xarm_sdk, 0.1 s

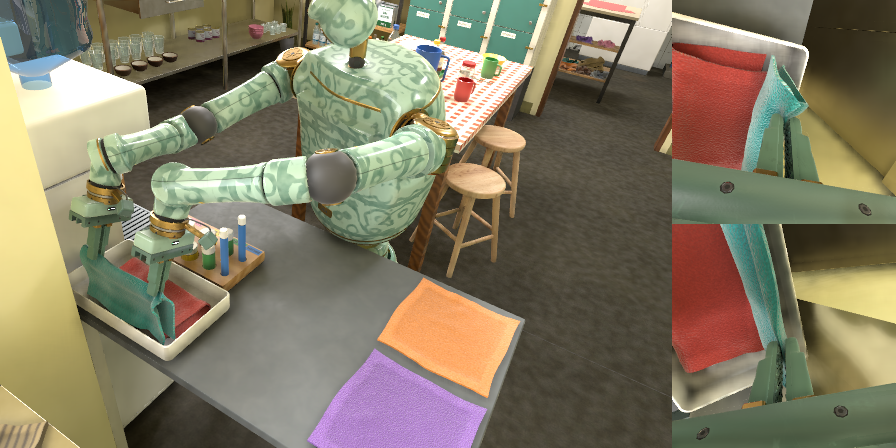R 718 -63 125, 33 13 -94, 88 33 35, 5. L 659 102 127, 33 13 -93, 87 34 36, 4. Base. Camera 880 819 816, -56 -59 -58, -78 62 11
right.set_servo_cartesian([717.5, -63.0, 124.7, 159.3, -0.5, 110.8])
right.set_gripper_position(42)
left.set_servo_cartesian([658.7, 102.2, 126.7, 159.1, 0.0, 111.2])
left.set_gripper_position(32)
base.move(0.0, 0.0, 0.0)

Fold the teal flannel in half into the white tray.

right.set_servo_cartesian([702.4, -68.9, 111.1, 161.0, -0.2, 110.7])
right.set_gripper_position(53)
left.set_servo_cartesian([642.9, 95.5, 113.1, 160.7, -0.2, 111.2])
left.set_gripper_position(0)
base.move(0.1, -0.1, 0.0)
